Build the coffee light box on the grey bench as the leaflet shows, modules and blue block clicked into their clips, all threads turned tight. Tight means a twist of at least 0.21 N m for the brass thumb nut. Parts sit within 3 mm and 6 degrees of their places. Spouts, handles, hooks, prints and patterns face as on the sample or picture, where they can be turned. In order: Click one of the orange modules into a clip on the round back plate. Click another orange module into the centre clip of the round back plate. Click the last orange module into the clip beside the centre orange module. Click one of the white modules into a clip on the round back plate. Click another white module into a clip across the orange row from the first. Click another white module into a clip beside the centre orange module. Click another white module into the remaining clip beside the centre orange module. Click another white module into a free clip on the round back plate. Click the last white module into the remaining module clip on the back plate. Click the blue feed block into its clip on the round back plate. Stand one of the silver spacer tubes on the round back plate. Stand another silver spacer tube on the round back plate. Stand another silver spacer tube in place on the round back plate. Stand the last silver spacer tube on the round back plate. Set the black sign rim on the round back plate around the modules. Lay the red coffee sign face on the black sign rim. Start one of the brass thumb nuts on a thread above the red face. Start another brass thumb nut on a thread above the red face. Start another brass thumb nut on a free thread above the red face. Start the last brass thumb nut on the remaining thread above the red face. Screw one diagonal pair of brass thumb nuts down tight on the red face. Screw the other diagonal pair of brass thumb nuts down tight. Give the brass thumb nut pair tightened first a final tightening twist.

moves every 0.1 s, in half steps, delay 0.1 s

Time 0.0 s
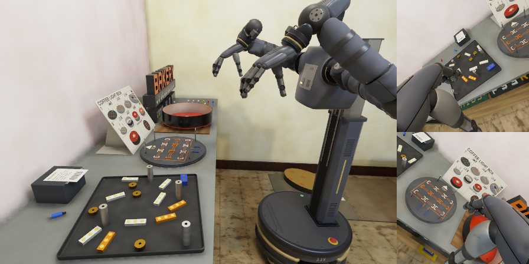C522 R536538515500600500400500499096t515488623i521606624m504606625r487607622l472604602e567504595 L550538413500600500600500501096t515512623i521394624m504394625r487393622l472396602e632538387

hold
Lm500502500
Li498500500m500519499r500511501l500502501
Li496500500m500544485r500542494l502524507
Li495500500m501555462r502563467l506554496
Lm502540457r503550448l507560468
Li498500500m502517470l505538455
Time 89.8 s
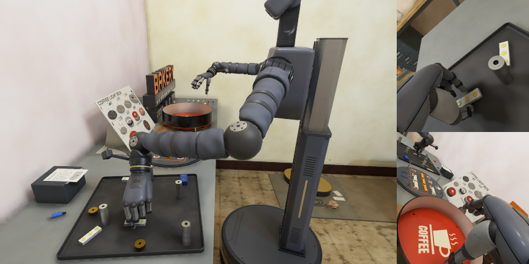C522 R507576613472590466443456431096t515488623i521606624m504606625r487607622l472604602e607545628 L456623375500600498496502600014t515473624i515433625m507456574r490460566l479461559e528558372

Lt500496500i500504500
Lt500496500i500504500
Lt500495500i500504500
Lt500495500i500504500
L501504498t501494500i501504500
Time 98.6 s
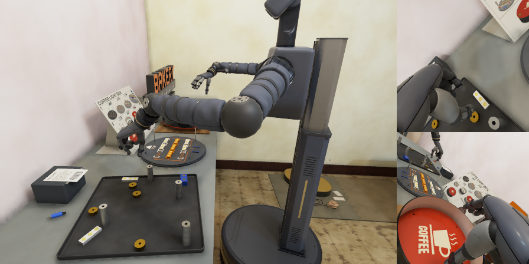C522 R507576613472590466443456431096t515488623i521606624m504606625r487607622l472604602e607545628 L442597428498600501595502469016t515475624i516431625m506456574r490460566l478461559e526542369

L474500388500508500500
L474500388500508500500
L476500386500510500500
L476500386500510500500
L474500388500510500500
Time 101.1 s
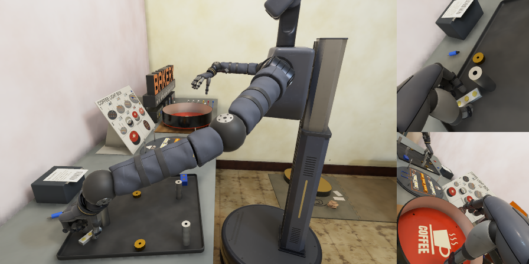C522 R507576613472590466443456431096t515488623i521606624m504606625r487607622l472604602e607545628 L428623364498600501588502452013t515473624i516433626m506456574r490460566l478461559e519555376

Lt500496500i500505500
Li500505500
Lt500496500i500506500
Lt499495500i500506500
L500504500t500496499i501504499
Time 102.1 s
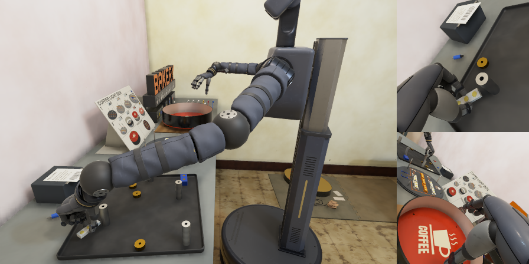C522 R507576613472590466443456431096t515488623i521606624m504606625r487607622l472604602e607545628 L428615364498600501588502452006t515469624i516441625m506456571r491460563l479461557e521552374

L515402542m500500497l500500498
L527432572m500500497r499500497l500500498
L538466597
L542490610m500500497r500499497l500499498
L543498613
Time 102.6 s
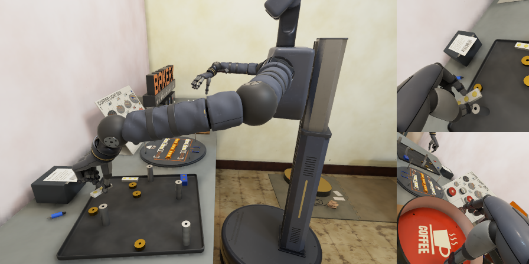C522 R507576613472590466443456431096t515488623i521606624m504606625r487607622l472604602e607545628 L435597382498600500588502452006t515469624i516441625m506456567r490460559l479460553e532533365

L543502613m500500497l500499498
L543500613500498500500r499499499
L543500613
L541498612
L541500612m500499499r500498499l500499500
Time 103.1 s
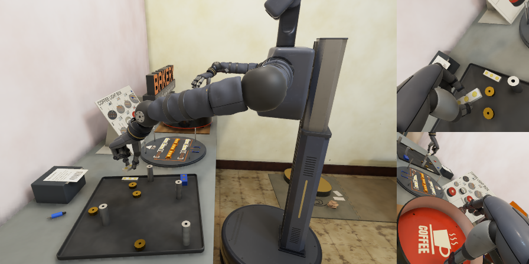C522 R507576613472590466443456431096t515488623i521606624m504606625r487607622l472604602e607545628 L447597413498600500588502453006t515469624i516441625m506456564r490458557l478459551e535525364

L542500610
L542500610503498500500
L542500610e467572522
L540500611e457576532
L540500611e451586545
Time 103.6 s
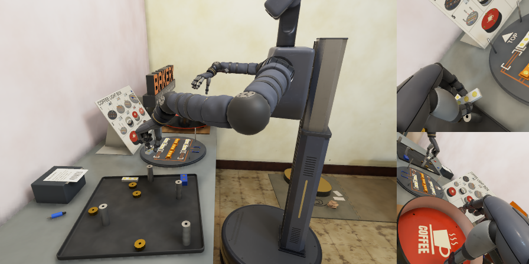C522 R507576613472590467443456430096t515488623i521606624m504606625r487607622l472604602e607545628 L458597445498600501588502453006t515469624i516441625m506455563r490457556l478458551e529540367

L541500612e448592559
L542500610
L542500610
L542500610
L544502612
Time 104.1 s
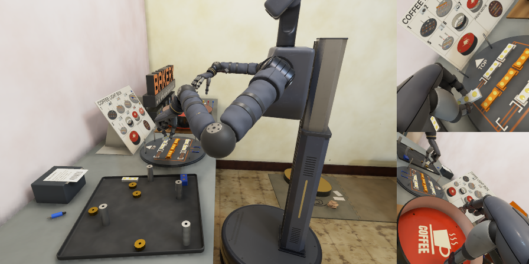C522 R507576613472590467443456431096t515488623i521606624m504606625r487607622l472604602e607545628 L470597476498600501588502453006t515469624i516441625m506455563r490457556l478458551e515564384

L544502612498498499500
L542500610e457544619
L541500609e465532618
L538500600t502487497i501511497e477526609
L534500586e487518594
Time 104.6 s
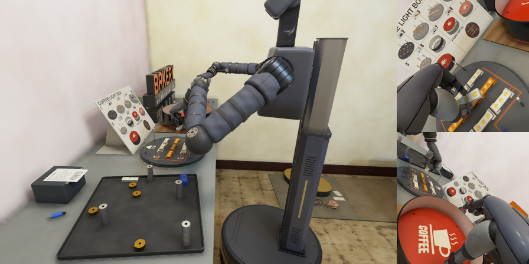C522 R507577613472590467443456431096t515488623i521606624m504606625r487607622l472604602e607545628 L481597506498600500589502454006t515469624i516441625m506455563r490457556l478458551e502578416

L524500560
L514498534502500501500
L506500515
L502500504
hold
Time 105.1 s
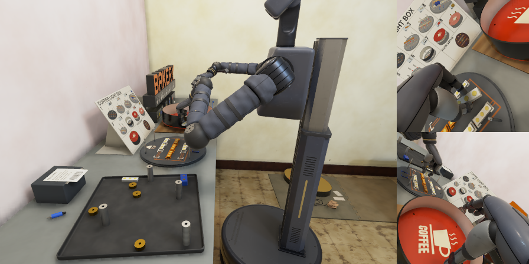C522 R507576613472590466443456431096t515488623i521606624m504606625r487607622l472604602e607545628 L486597518498600501589502454006t516468625i515440626m506455563r490457556l478458551e500581432

hold
B500500504
B500500516
B500500534
R497498495 L498500496t501489496i502513495 B500500550
B500500560
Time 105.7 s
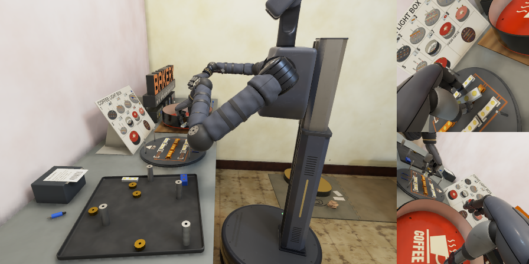C522 R498577607474590464448456427096t515488623i521606624m504606625r487607622l472604602e600545628 L484597510498600500592502461006t516468625i515440626m506455563r490457556l478458551e503581427

L498500496 B500500564
R500500500 B500500564
Lt501488497i502511497 B500500559
B500500549
B500500535
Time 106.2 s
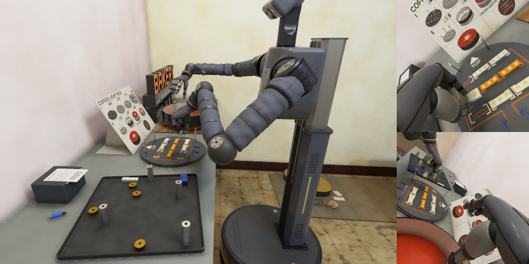C522 R473576578484590460466456416096t515488623i521606624m504606625r487607622l472604602e566545624 L482597482498600500599502483006t516469624i516441626m506455563r490457556l478458551e520581406

L502500501 B500500518
R502500504 L502500504
R503500505
hold
hold
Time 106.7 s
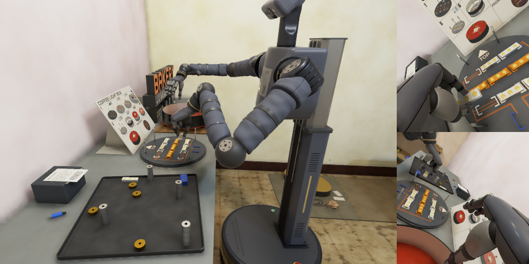C522 R469576573486590459471456415096t515488623i521606624m504606625r487607622l472604602e557545621 L482597476498600500599502488006t516469624i516441626m506455563r490457556l478458551e526581401

hold
L500510500
L500526503
L502548501
L500566500
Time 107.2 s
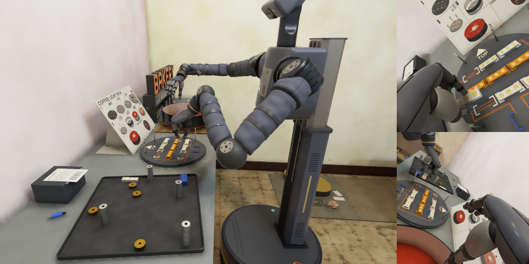C522 R469576573485590459470456415096t515488623i521606624m504606625r487607622l472604602e558545621 L482601477498600500599502488006t516469624i516441626m506455563r490457556l478458551e527582401

L500570500501500498500
L502566501
L502548501
L500530500
hold
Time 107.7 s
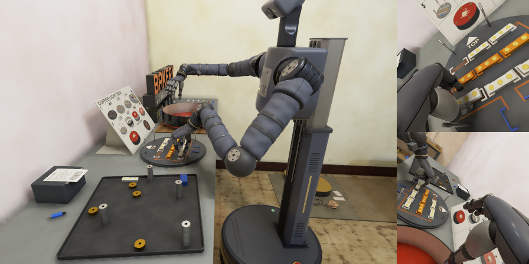C522 R469576573485590459470456415096t515488623i521606624m504606625r487607622l472604602e558545621 L482617477499600500599501488006t516469624i516441626m506455563r490457556l478458551e534588399

L501502498
hold
L500500500
hold
L500504500
L498508499
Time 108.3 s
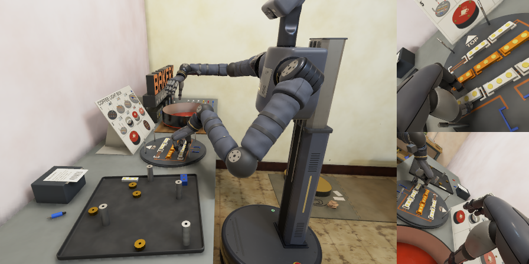C522 R469576573485590459470456415096t515488623i521606624m504606625r487607622l472604602e558545621 L482619477498600500599502488006t516469624i516441626m506455563r490457556l478458551e535589399

L498510499
L500510500
L502506501500498500500
L500504500t501491498i501509497e496496499
Lt500497499i500503499
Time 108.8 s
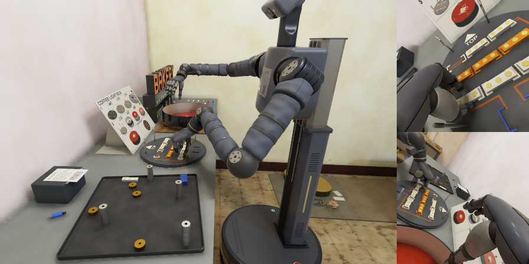C522 R469576573485590459470456415096t515488623i521606624m504606625r487607622l472604602e558545621 L482621477498600501599502489006t516469624i516441626m506455563r490457556l478458551e535589399

L500502500t500501500i500499500
L500500500t500502500i500498500
L501498498t500503500i500497500
L501492498t500504500i499496500
L500486500t500494500i500505500m500502512r500503510l501503509
L500486500t500494500
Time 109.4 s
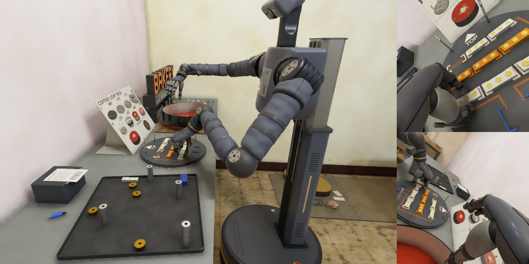C522 R469576573485590459470456415096t515488623i521606624m504606625r487607622l472604602e558545621 L482620477499600500599501489012t515473624i516437626m506455563r490457556l478458551e535588399

L500488500t500494500i501508500
Lt500495500i501507500
Lt500495500i501506499
L500498500t500495500
Lt499495500
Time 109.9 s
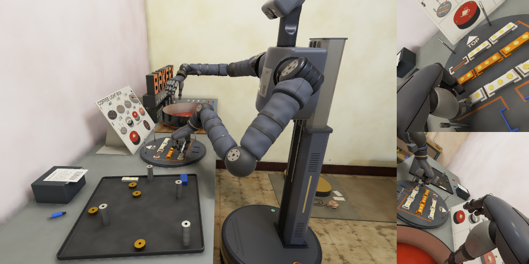C522 R469576573485590459470456415096t515488623i521606624m504606625r487607622l472604602e558545621 L482618477498600500599502489000t515464625i517447626m506457575r490460566l479461560e534588399

L500500500t500495500i500501500
Lt500497499
L500504500t500493498i501508498m500500498r500500499l500500499
L503510500499502502500t501489496i502512496m500500497r500500497l501500497
L504514501t500495498i501506498m500500497
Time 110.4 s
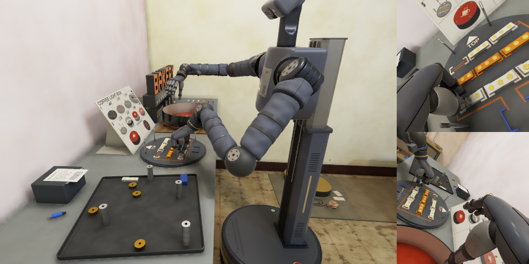C522 R469576573485590459470456415096t515488623i521606624m504606625r487607622l472604602e558545621 L482618477498600500599502489000t515460625i517448626m506457574r490460566l479461560e534588399

L503520500500502500500m500500497r500500497l501500497
L501526498t501492497i501508497m500500497r500500497l500500498
L500532497t502490497i502509497m500500497l500500498
L500534497t502492497i502507497m500500497r500499497l500500498
Lt502493498i501505498r500499498l500499498
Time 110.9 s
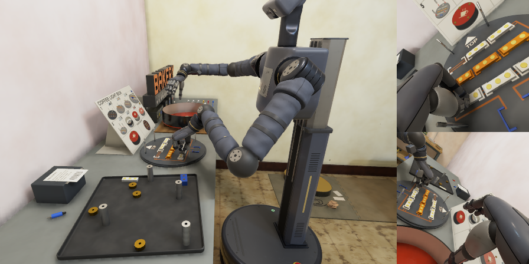C522 R470576573485590459471456415096t515488623i521606624m504606625r487607622l472604602e558545621 L482619477497600501599503487000t513459624i517450625m506457569r490460561l479461556e535588398

Lt503489496i502510496m500500497r500499498
Lr500499498l500499498
Li501511496m500499497
L500526497t502491497i500509496m500500499
L500514497t502501499i499499499m500500504r500500502l501500502
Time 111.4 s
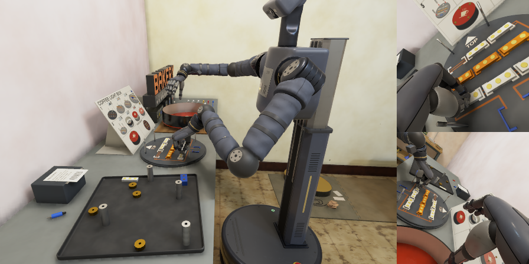C522 R470576573485590459471456415096t515488623i521606624m504606625r487607622l472604602e558545621 L483619477497600501599503487000t514459623i519450625m506456565r490458558l478460553e535588398

L498484496t502512501i498486501m500501507r500501507l500501504
L500444497t501515501i497482500m500501508r500501505l501502504
L490408490499490502500t500513501i496485500m500500506l501502503e464470510
L476400473499472502500i498493500r500500502l501501503e458464515
L458422454500454500500i499498500l500500502e464472517
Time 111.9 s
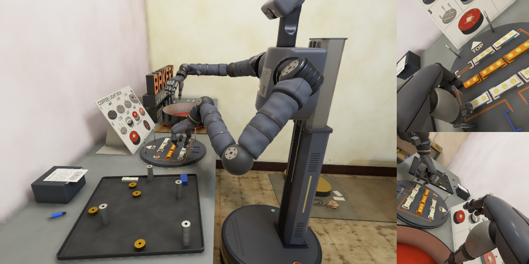C522 R469576573485590459470456415096t515488623i521606624m504606625r487607622l472604602e558545621 L481608476498600500600502490012t515472624i516434625m507457573r490459563l479461557e530585400

L441460436500440500500r500500502
L430486427499430502500r500500502l500499501
L430496424498426503500
L430502427498428503500e471466508
L429502428498428503500e448416482
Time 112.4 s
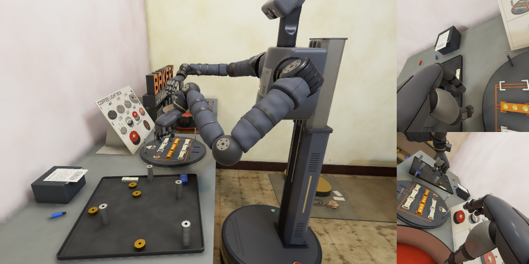C522 R469576573485590459470456415096t515488623i521606624m504606625r487607622l472604602e558545621 L466597458497600498589503546016t515475624i515432625m507457574r490459566l479461559e524581405

L429502423496426502500e441390478
L428500420499426502500e451402497
L429500423499428502500e463430521
L430504427499428502500e467456545
L440526437497438500500e476480555
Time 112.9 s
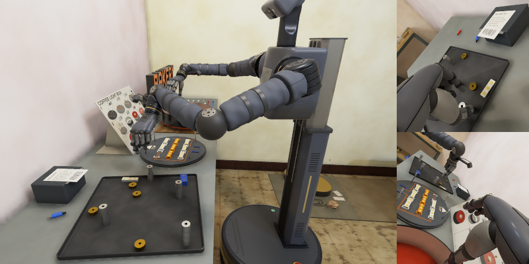C522 R469576573485590459470456415096t515488623i521606624m504606625r487607622l472604602e558545621 L446597437498600494538506592016t515475624i515432625m507457574r490459566l479461559e510558404

L459554455497456500500
L477564474499476502500
L492552491499490502500
L498530499
L500512500
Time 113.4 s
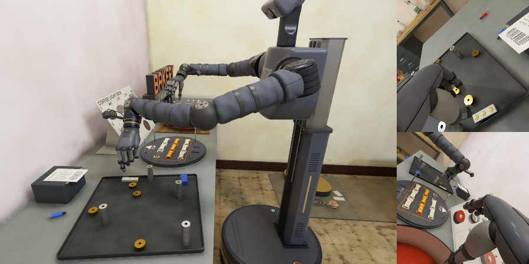C522 R469576573485590459470456415096t515488623i521606624m504606625r487607622l472604602e558545621 L436609426501600493502507600016t515475624i515432625m507457574r490459566l479461559e507557416

hold
hold
hold
L503510500
L503520500
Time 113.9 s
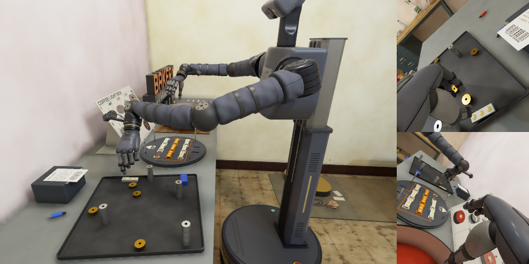C522 R469576573485590459470456415096t515488623i521606624m504606625r487607622l472604602e558545621 L436610426500600493502507600016t515475624i515432625m507457574r490459566l479461559e507558417

L501534498
L500542500502500501500
L502534501
L503524500
L501518498
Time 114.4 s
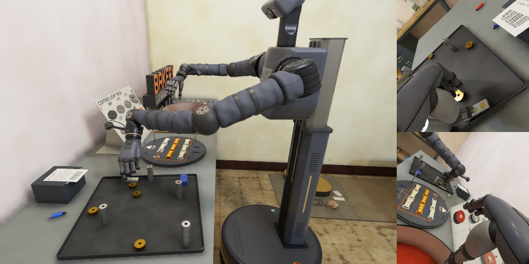C522 R469576573485590459470456415096t515488623i521606624m504606625r487607622l472604602e558545621 L436619426500600493502507600016t515475624i515432625m507457574r490459566l479461559e508562418

L500514497
L501508493
L501506486
L501506480
L501506476
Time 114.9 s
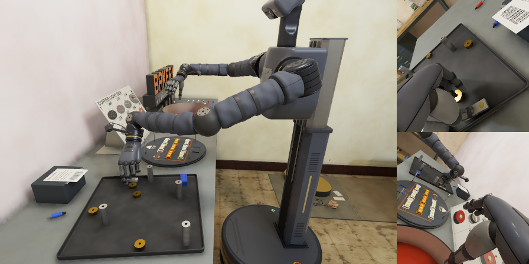C522 R469576573485590459470456415096t515488623i521606624m504606625r487607622l472604602e558545621 L436621425499600494502506600017t515476624i515432625m507457574r490459566l479461559e509563418

L503506477t501498500
L502506481
L502498488t501497500
L502488497
L501480511503500500500t500499500
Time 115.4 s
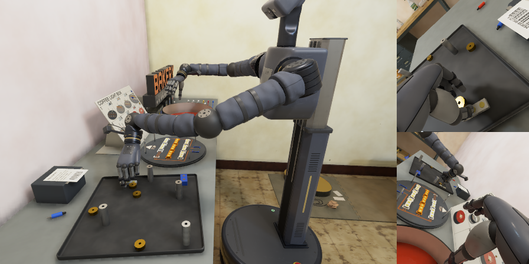C522 R469576573485590459470456415096t515488623i521606624m504606625r487607622l472604602e558545621 L437620421500600493502507600015t516474624i515432625m507457574r490459566l479461559e509563415

L501478524507500501500
L500482526507500501500
L499488520506500499500t500501500
L500494510
L500498503
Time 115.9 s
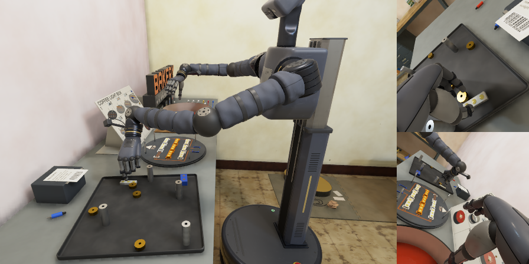C522 R469576573485590459470456415096t515488623i521606624m504606625r487607622l472604602e558545621 L437616426500600498502502600015t516474624i515432625m507457574r490459566l479461559e509562415

hold
hold
L498512499
L497522500e498500509
L498526499
L498522499
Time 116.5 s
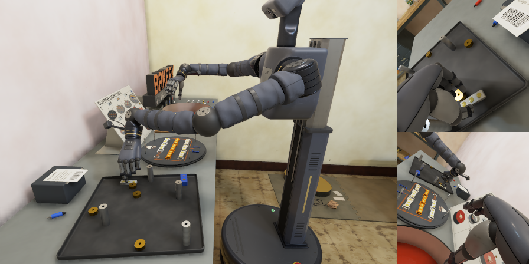C522 R469576573485590459470456415096t515488623i521606624m504606625r487607622l472604602e558545621 L436619426500600498502502600015t515475624i515432625m507457574r490459566l479461559e509562416

L500520500
L500518500t500496500i500504500
L500514500
L500508500t499496500i500505500
L501506498t500496500i500505500
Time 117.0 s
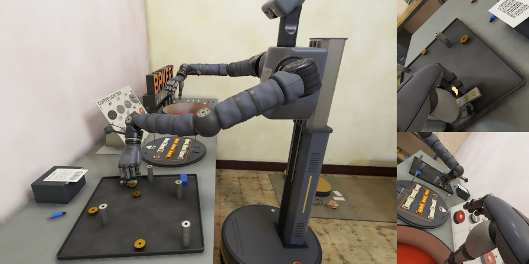C522 R469576573485590459470456415096t515488623i521606624m504606625r487607622l472604602e558545621 L436623426499600499502501600011t515472624i515435625m507457574r490459566l479461559e509563418

Lt500496500i500505500
Lt500496500i501505500
Lt500495500i501505500
L501504496t500496499i500503499r500500499
L501494496t501491497i501507497m500500498r500500498l500500498
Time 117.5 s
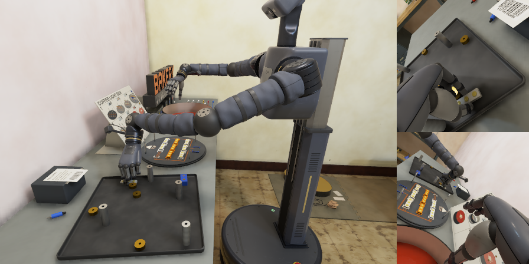C522 R469576573485590459470456415096t515488623i521606624m504606625r487607622l472604602e558545621 L436623426499600499502501600007t515470625i516440626m507457574r490459566l479461559e509563418

L500476497t501487496i502511496m500500497r500500497
L500444500m500500497r500500497l501500497
L502416504500502500500m500500497r500500497
L508400516500514500500m500500497r500500497l501499498
L512402533498530499500m500500497r500500497l500500498e496462463
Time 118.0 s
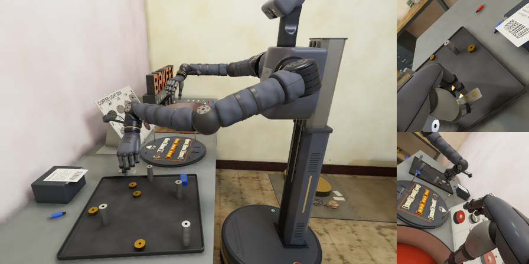C522 R469576573485590459470456415096t515488623i521606624m504606625r487607622l472604602e558545621 L437609427499600499504501600005t515469624i516441625m507457571r490459562l479461556e508560414

L519432553498550499500
L525468571501564498500m500500497r499500497l500500498
L529492579501570498500
L529498579500572500500m500500497r500499497l500499498
L527500578500570500500e508500481
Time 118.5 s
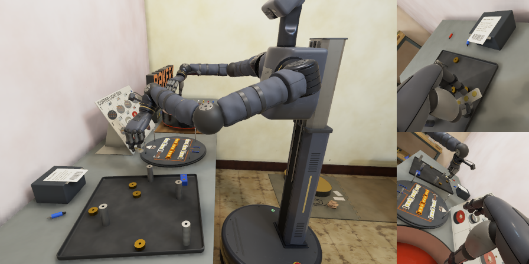C522 R469576573486590459470456415096t515488623i521606624m504606625r487607622l472604602e558545621 L443597445499600498555502583005t515469624i516441625m507456566r490460558l479460553e509556405

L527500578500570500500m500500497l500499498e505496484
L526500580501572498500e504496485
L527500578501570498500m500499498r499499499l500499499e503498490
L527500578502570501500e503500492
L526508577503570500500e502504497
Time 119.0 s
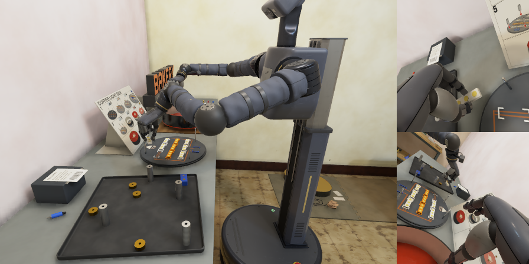C522 R469576573486590459470456415096t515488623i521606624m504606625r487607622l472604602e558545621 L450597467498600499596502530006t515469624i516441625m507456563r490458556l478459551e511555402

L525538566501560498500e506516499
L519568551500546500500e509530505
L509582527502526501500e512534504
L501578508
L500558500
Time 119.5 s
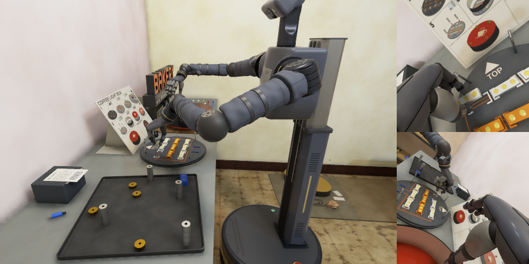C522 R469576573485590459470456415096t515488623i521606624m504606625r487607622l472604602e558545621 L455612480498600500599502487003t515467624i517443625m507455563r490458556l478458551e512560402

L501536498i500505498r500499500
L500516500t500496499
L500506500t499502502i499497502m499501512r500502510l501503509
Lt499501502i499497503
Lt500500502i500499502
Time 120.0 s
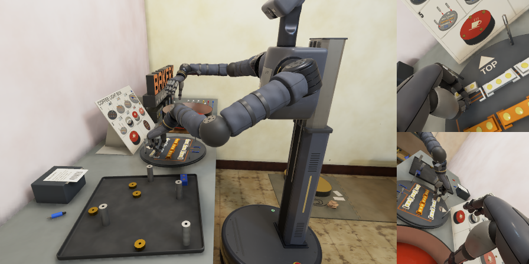C522 R469576573485590459470456415096t515488623i521606624m504606625r487607622l472604602e558545621 L455619480498600500599502487000t515461623i517447624m506457569r490459561l479461556e514565403

Lt500497501i500503501
Lt500495500i500504500
L498496499501500498500t500497500i500502500
L497488498504500498500t500503500i500496500
L494484495508502499500t500511500i499488500
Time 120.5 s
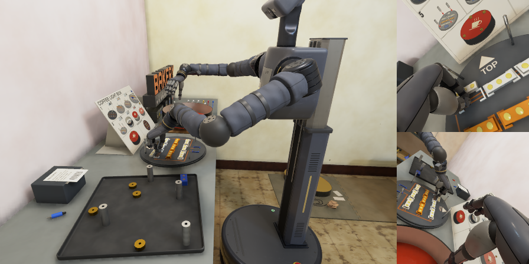C522 R469576573485590459470456415096t515488623i521606624m504606625r487607622l472604602e558545621 L455618480499600501599501487000t515460625i516447626m506456574r490460566l479461560e514565403

L486490492520502498500t500514499i498485499
L480498487531502496500i499488499
L477502484535504495500
L480504487529504495500
L486510492520502498500
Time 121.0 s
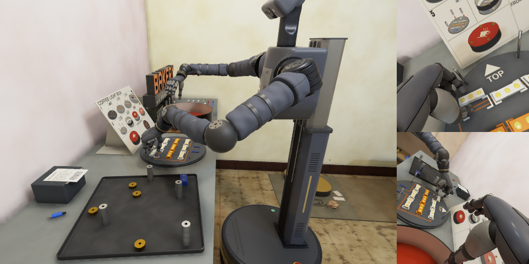C522 R469576573485590459470456415096t515488623i521606624m504606625r487607622l472604602e558545621 L450616478502597524599501485014t515474624i515433626m506456575r490460566l479461560e518566396

L492516497511500499500
L498520499
L500518500t500495500i500506500e500502500
L500512500
L500506500i500506499
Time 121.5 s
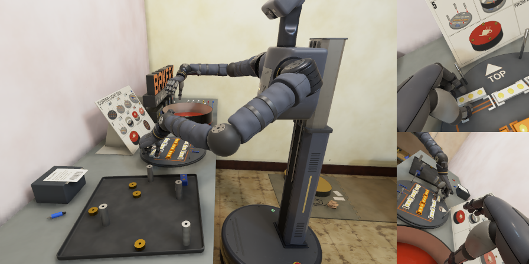C522 R469577573485590459470456415096t515488623i521606624m504606625r487607622l472604602e558545621 L449621478504595531599501485011t515472624i515435626m506456575r490460566l479461560e520568394

Lt500496500i501507499
hold
L500504500t500499499i500502499
Lt500494498i500505498m500500498r500500498l500499498
L500500500t501489497i501509497m500500497r500500497l501500497
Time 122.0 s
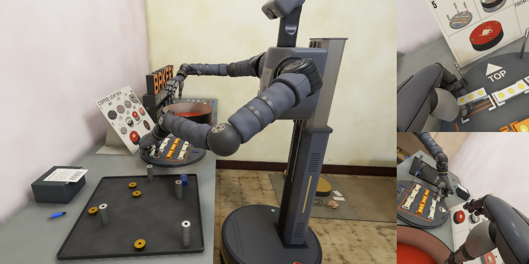C522 R469576573485590459471456415096t515488623i521606624m504606625r487607622l472604602e558545621 L449621478503595531599501485007t515470624i516440625m506456575r490460566l479461560e520568394

L501492498l501500497
L504486498t500491498m500500497r500500497l501499497
L514486498500498500500t500495499i501505499m500500497r500500497l501499497
L524490496500494500500t500496499i500504499m500500497
L527496496500494500500t501496499m500500497r500499498l500499498
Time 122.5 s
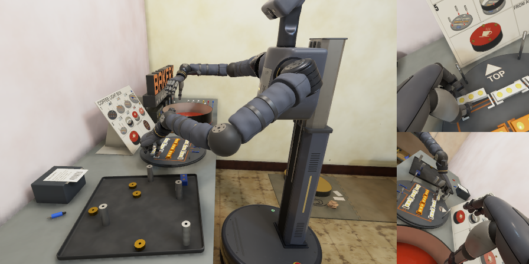C522 R469576573485590459470456415096t515488623i521606624m504606625r487607622l472604602e558545621 L451619477503595531599501486006t515470624i516440625m506456570r490460561l479460555e520567393

L522498497500494500500m500500497
hold
L503500500500500500500
hold
L500500500
L500502500
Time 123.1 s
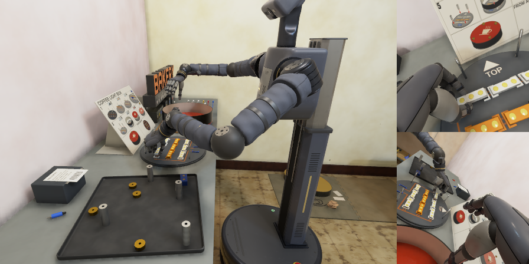C522 R469576573485590459470456415096t515488623i521606624m504606625r487607622l472604602e558545621 L455618477502595531599501489007t515470624i516440625m506456567r490459559l479459553e522568391

L499506502
L499510502
L499510502
L500508500
L500506500
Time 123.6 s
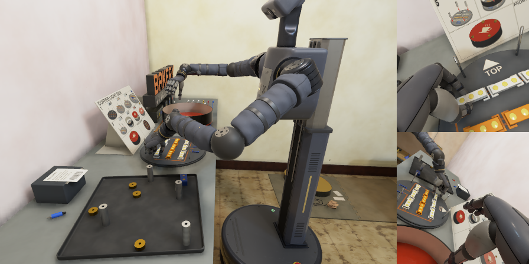C522 R469576573485590459470456415096t515488623i521606624m504606625r487607622l472604602e558545621 L454620477502595531599501489007t515470624i516440625m506456567r490459559l479459553e522569392

L500506500
L500504500
L500504500t500497499i500502499
Lt500499500i500501500
L500502500t500501500i500498500
Lt500503500i500497500
